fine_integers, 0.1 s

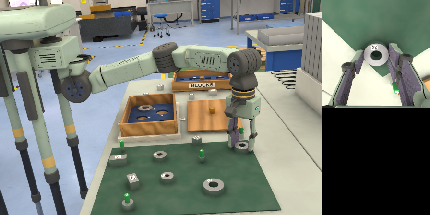R 789 -308 879, 0 0 -100, -76 65 0, 45. Base. Camera 604 -1160 1357, -5 92 -38, 100 3 -8
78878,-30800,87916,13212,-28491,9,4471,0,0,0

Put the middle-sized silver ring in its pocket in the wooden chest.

78779,-30784,87917,13190,-28490,15,3489,-6,-2,-1
